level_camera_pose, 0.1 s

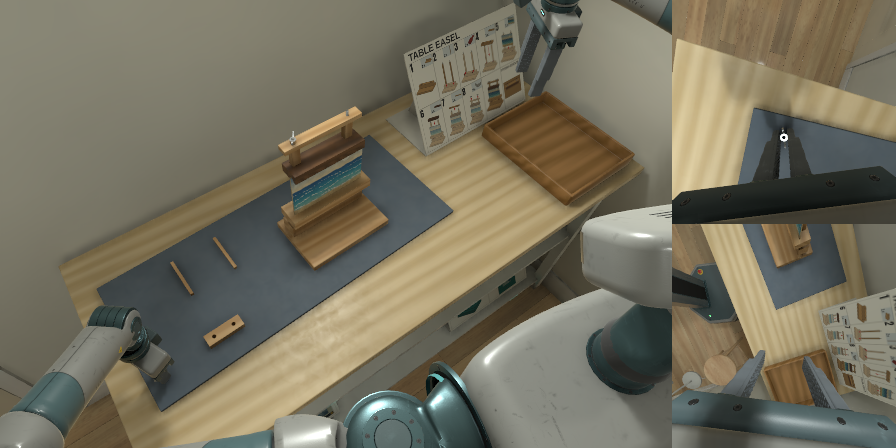R 406 670 835, 0 100 0, -13 0 99, 69. L -385 1037 321, 0 100 0, -86 0 51, 13. Base. Camera 1061, -1 82 57, 100 1 0
R602668459500600500487500599069 L404759330500600500414500551013 B500500500

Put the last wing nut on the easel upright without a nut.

R601668459500600499487501599069 L404758330500600500414500551000
